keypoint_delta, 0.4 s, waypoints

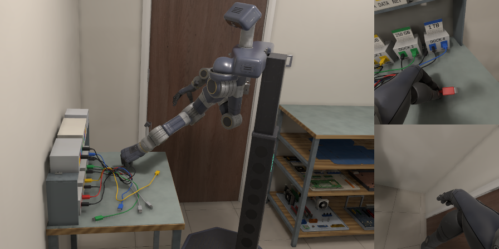R 34 700 2130, 0 100 0, -95 0 30, 96, tips 15 -12 123, 21 106 124, 4 106 125, -13 107 122, -28 104 102. L -212 817 1572, -12 90 42, 96 0 28, 0, tips 12 -43 125, 17 -51 126, 6 -45 64, -10 -43 57, -22 -42 52. Base. Camera 834, 3 36 93, 100 -8 0

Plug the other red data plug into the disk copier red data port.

R500500500 L501500499511501504488501496t503516499i498485500m500502507r500502506l501502507 B500500500
